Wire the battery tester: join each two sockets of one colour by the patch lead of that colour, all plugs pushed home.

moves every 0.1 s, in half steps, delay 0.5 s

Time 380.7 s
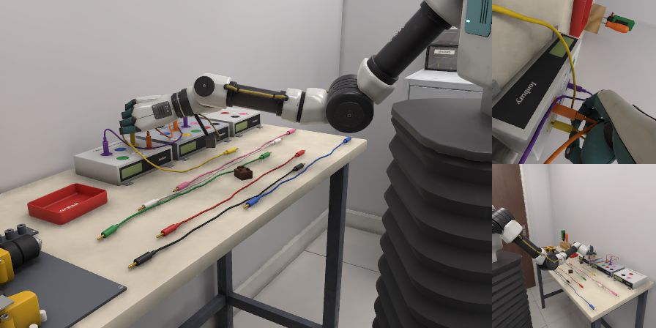C520 R428577532427539556438496422000t516536606i519555607m507543569r490540562l479540556e552555498

R501498498500500500500
R499490498501500502500m500501499r499501499l500501499
R499490498
hold
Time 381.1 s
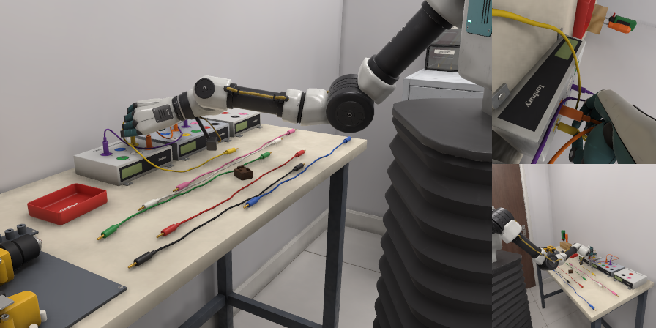C520 R429580533427540556438496422000t511536605i519555608m507543566r490541558l479540553e552555497

hold
hold
Rm500501500r500501499
Rt504504498i501498498m500500502r500500501l500499501
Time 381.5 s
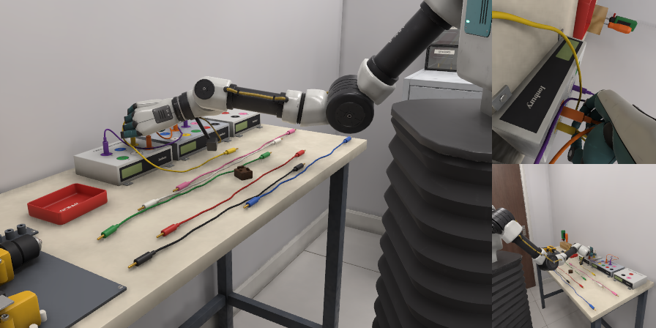C520 R428580532427540556438496422000t513535606i519555608m507544563r490541557l478541552e552555497

Rt504498500i500505499m500499507r500499504l501497503
Rt503495500i499510500r500500506l501498507
Rt502494501i498509501m499500506r500499505
Rt502495501m499500506r500500502l500500504
Rt501497500r500500502
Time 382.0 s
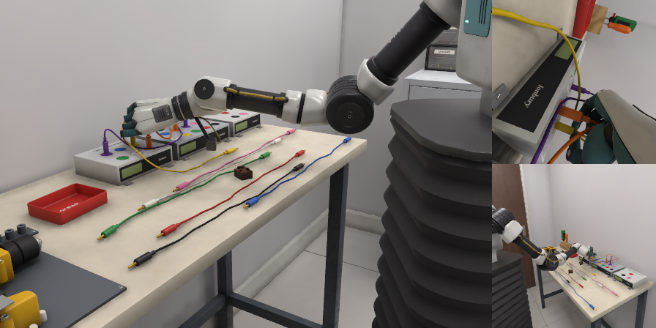C520 R428579532427539556438496422000t514535606i519554608m507545563r490542556l478542551e552555497

Rm500500502r500500502l500500502
R502494499r500500502
R505486497t500501500r500500502
R507476496500502500500r500499501l501500500
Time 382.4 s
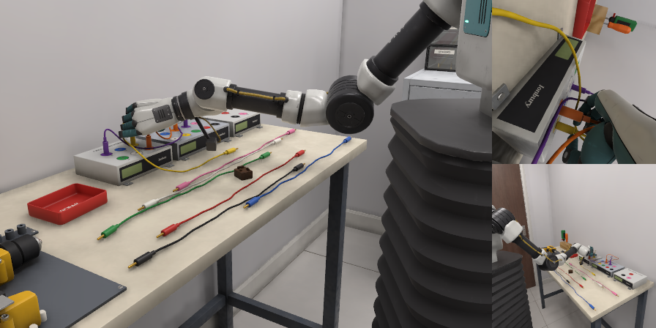C520 R428579532427540556438496422008t517530606i518563608m507544570r490541562l479539557e552555497

R510464492496514499500r500499501
R513456491490528497500t499501500
R522448489488536497500
R529444491488538499500
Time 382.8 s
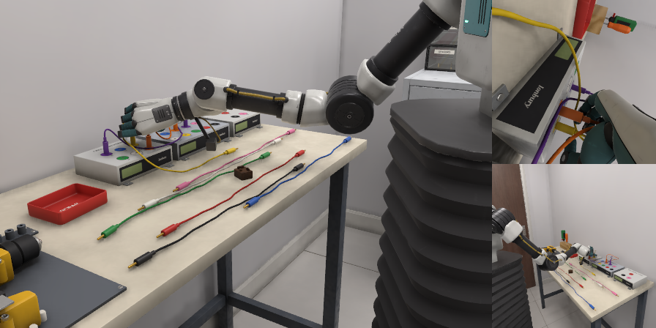C520 R428579532427539556438496422012t518527606i517565608m506543574r490541564l478539560e552555497

R546446498486540498500
R559454505486540498500
R568468510488540499500
R571484513488540499500
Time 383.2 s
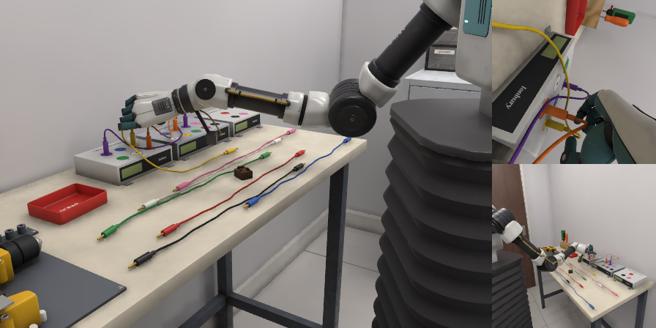C520 R430574532432542560432495427011t518528607i517565608m506543574r490540566l479539560e553557495

R571498515486540496500
R570508518486540496500
R569516520486538496500
R567520522488538497500
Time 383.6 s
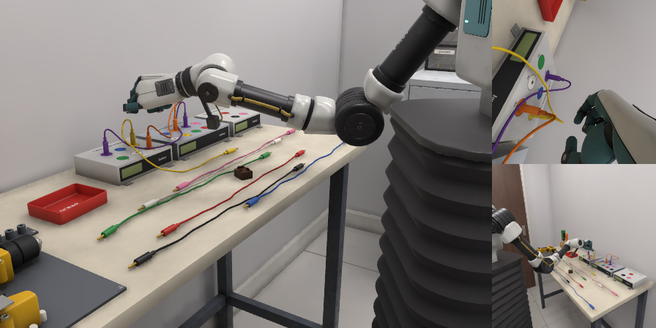C520 R438565532450549571415490448011t517529607i517565608m506543574r490540566l479539560e556560490

R567524522488538497500
R565528521488540497500
R562532523486538496500
R560534522486538496500
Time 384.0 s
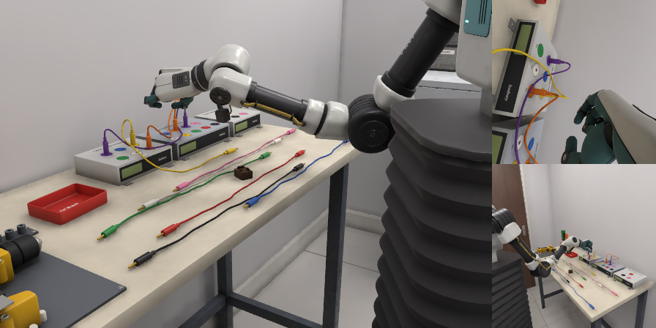C520 R453564535471557577405488473011t517529607i517565608m506543574r490540566l479539560e562563489

R556532521488538497500
R553532520488540497500
R546530521486540496500
R539526518486538498500
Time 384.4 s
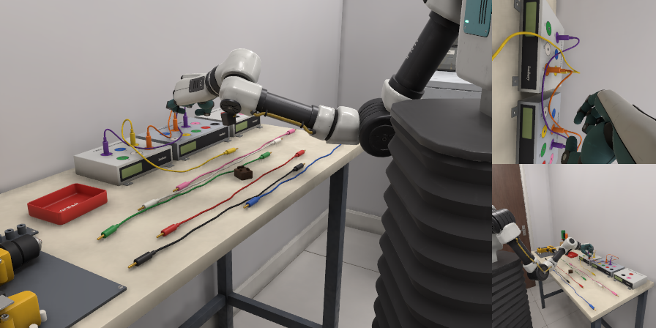C520 R466570540491564577401488499011t517529607i517565608m506543574r490540566l479539560e567565489

R531522515486538498500
R526518511488538497500
R520514510486538496500
R514510508488536497500
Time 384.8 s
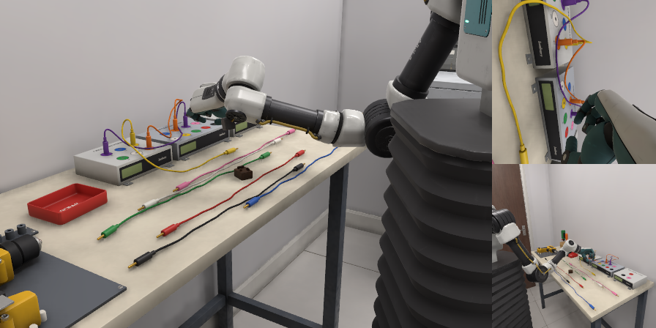C520 R478577544512570570404491525011t517529607i517565608m506543574r490540566l479539560e570566490

R509504504492524498500
R504498501
hold
hold
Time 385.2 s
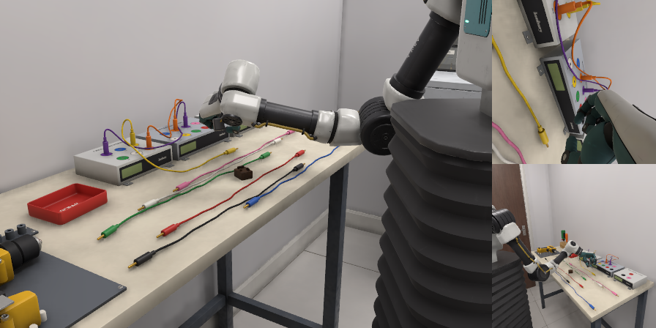C520 R486583547530576558414496550011t517529607i517565608m506543574r490540566l479539560e567565491

R502512499
R502530499500498500500
R502544499
R502546499499498502500
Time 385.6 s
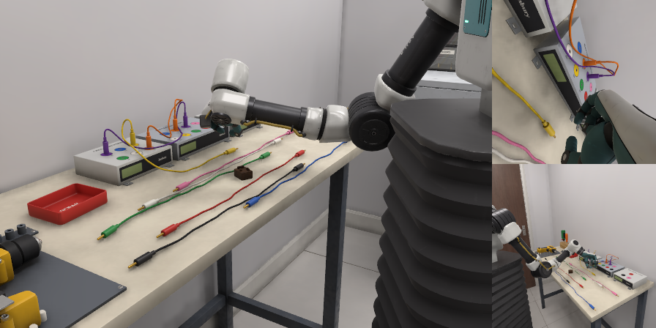C520 R488585548540579547423500564011t517529607i517565608m506543574r490540566l479539560e563563492

R502540499
R501530498
R501518498
R501510498
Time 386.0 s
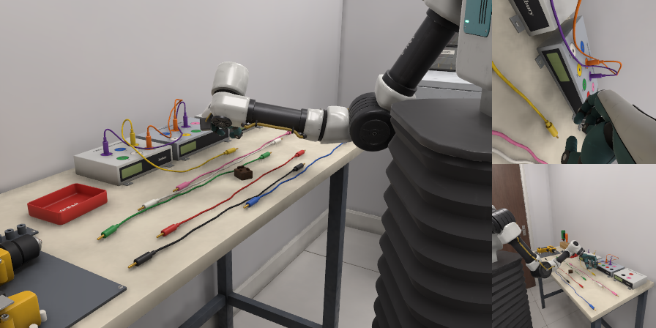C520 R488588548540579547423501564011t517529607i517565608m506543574r490540566l479539560e563563492

hold
hold
R503498497t500505500i501495500
hold
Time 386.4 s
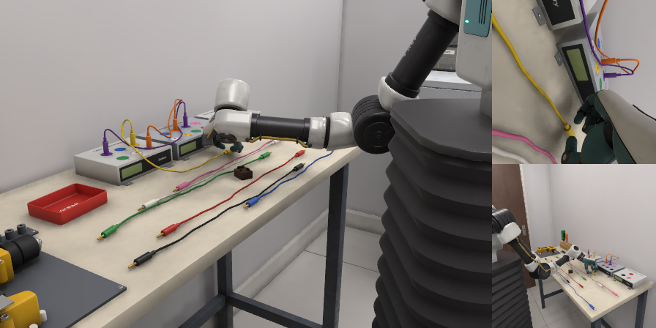C520 R488596548539579547422500563011t517529607i517565608m506543574r490540566l479539560e565564491

Ri501494500
Ri500495500
Rt500501500i500495500
Rt500502500i500495500
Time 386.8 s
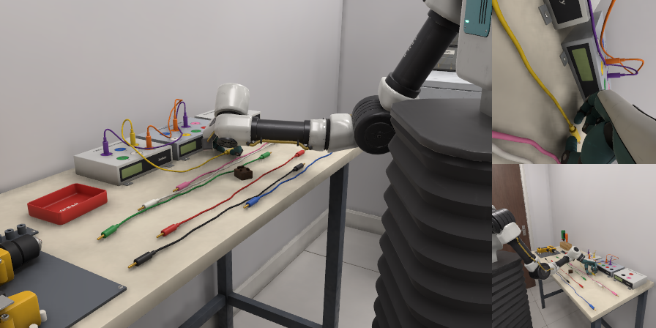C520 R488598548539579548422500563010t517529607i517565608m506543574r490540566l479539560e565564490

R502498499t500500499i500499500
Rt501501498i501498498m500500499r500500499l500500499
Rt501502498i501496497m500500497r500500497l500500497
Rm500500497
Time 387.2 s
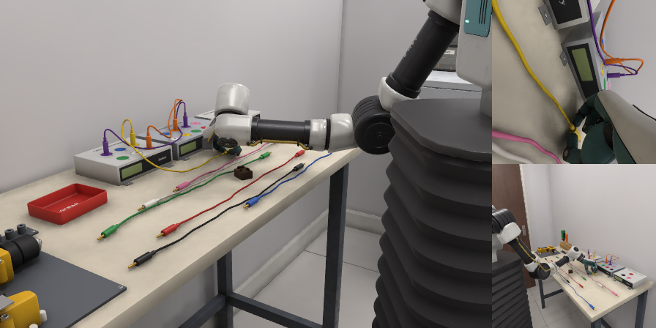C520 R488598548539579548422500563002t517534607i518559608m506543574r490540566l479539560e565564490

Rt500503499m500500497r500500497l501500497
Rt500502499i500496499m500500497r500500497
Rt500501500i500497500m500500497l501501498
Rr500501498l500501498
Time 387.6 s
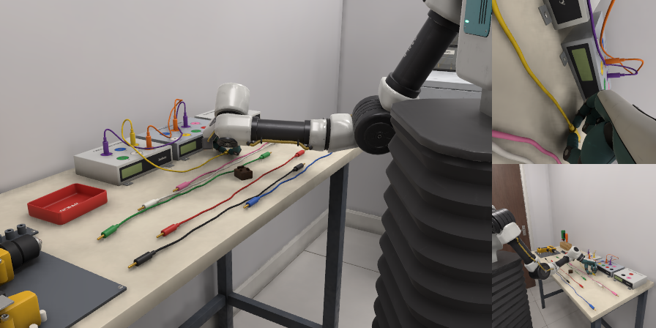C520 R488598548539579547422500563002t518534606i519557608m506543573r490540565l479539559e565564490

hold
Rt500502499i501497498
Rr500501500
Rt500504498i501496498m500501499r500501499
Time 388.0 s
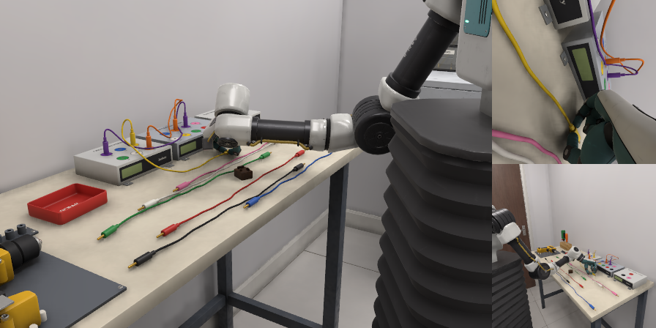C520 R488598548539579547422500563001t518534606i518557608m506544569r490540561l479539556e565564490

R501496498t500509496i501491496r500501500
R501490498t501515493i502486492m500500499r500500499
R501484498498502508500t502517491i504484490m500500498r500501498l500501498
R502476501490508520500t502512493i502487492m500500497
R501472502486514529500t502508496i501490494r499501498l500501498
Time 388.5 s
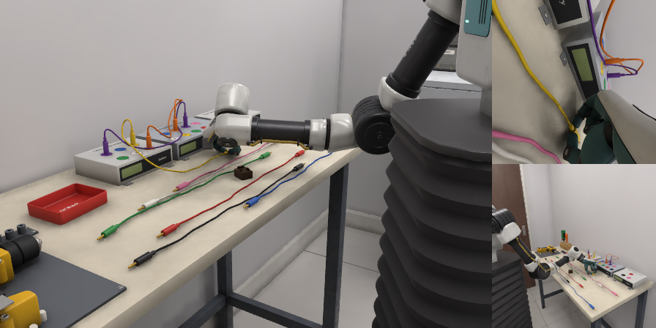C520 R488598548539579547422500563001t518534606i519557608m506544568r490541560l479540554e565564490

R499466502483516535500m500501498r499501498
R496464501482516537500
R492462500482516537500
R488460499483516535500
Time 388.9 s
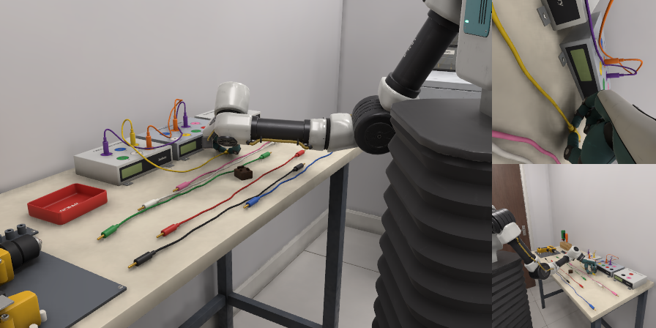C520 R488597548538580547423499563001t517535606i519557609m506544566r490542559l479540553e565564491

R482458499483516535500
R477458500483516535500
R471460501482516537500
R467464500482518537500
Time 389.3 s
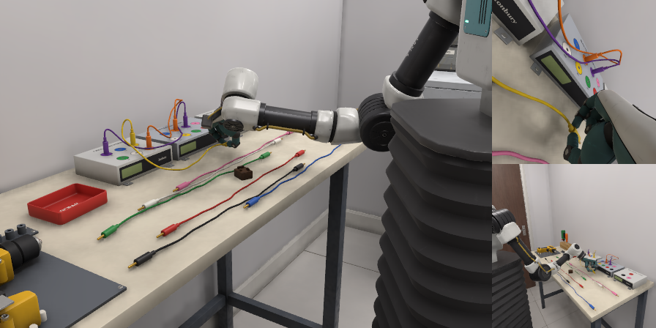C520 R487592548523591535430491571002t517534607i518557609m506545563r490543556l478541551e569564496

R463466500482518537500
R460470502483516535500
R462472504484516535500
R464478505484516535500
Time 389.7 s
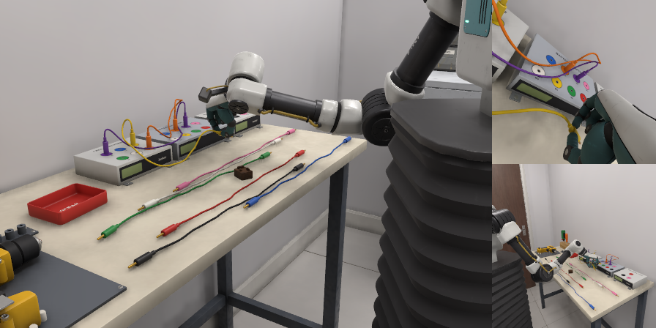C520 R482585548503598522442484580002t518534607i518556609m506545563r490543556l478542551e571562501

R465482505482516537500
R469486506482516537500
R473488507482516537500
R475490508484516535500
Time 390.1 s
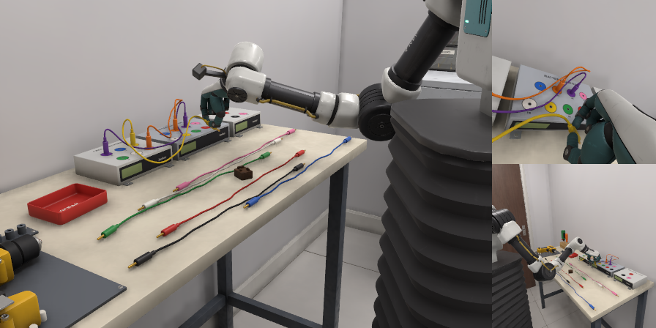C520 R474579548481598511456482588002t518534607i518556609m506545563r490543556l478542551e570560504

R479492509484516535500
R483496508483516535500
R486498507482516537500
R488500507482516537500
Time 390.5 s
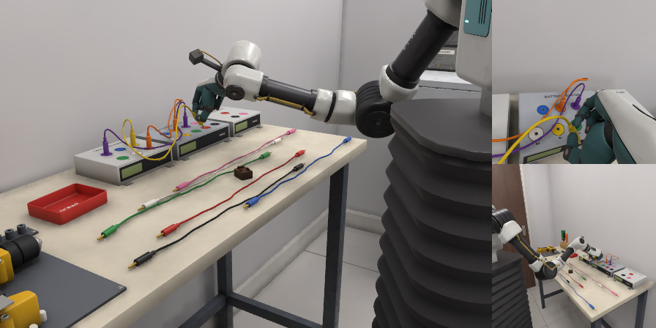C520 R466576549459591503470484594002t518534607i518556609m506545563r490543556l478542551e569559505

R492500506484516537500
R495498503486512529500
hold
R501496498498502506500
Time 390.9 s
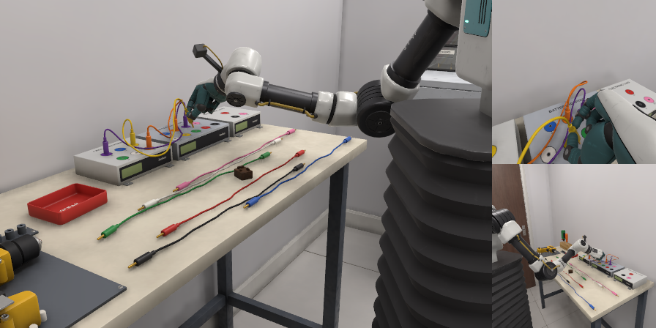C520 R461574551439579499484489598002t518534607i518556609m506545563r490543556l478542551e570559506

hold
hold
hold
hold
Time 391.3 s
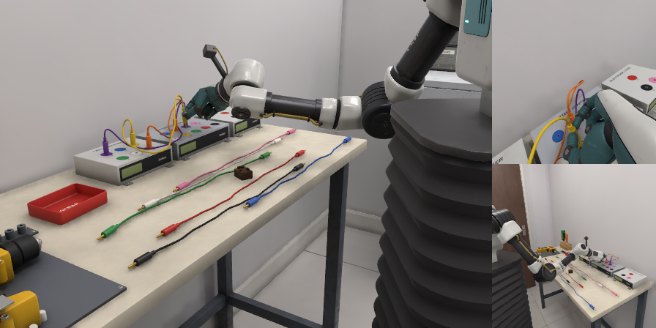C520 R458574553422563498495498600002t518534607i518556609m506545563r490543556l478542551e573560506

R502502499
R505510497499502502500
R507516498
R505516497499500504500
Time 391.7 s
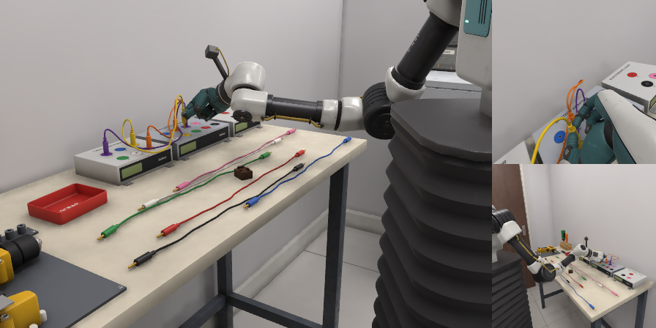C520 R458574553420561498496499600002t518534607i518556609m506545563r490543556l478542551e573561506

R502512501
R500510500
R500506500
R501506496
hold
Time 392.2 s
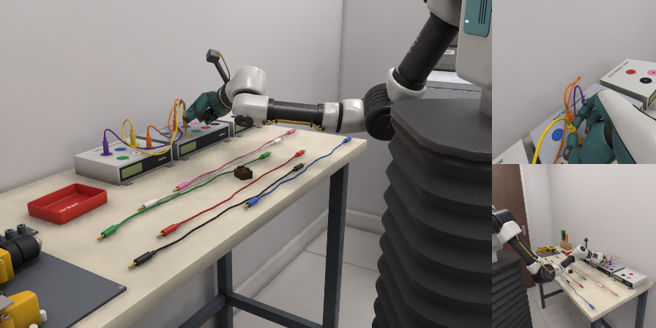C520 R459577553420560498497499600002t518534607i518556609m506545563r490543556l478542551e574561505

R503502497
Rt500511495i502489493
Rt501513493i503487491
Rt501515492i503485490
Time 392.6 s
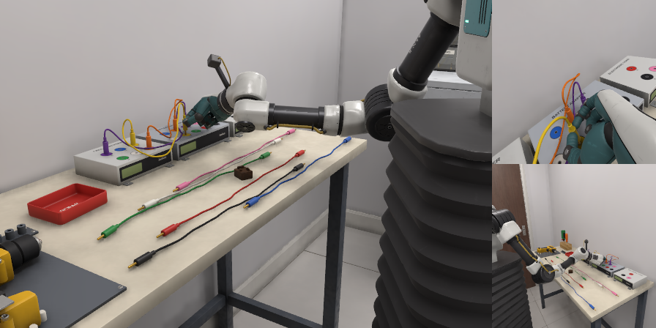C520 R458579553419559498497499600002t518534607i518556609m506545563r490543556l478542551e574561505

Rt502522486i505480484
Rt503527481i506475479
R501502498i506475478
R500504500t503528480
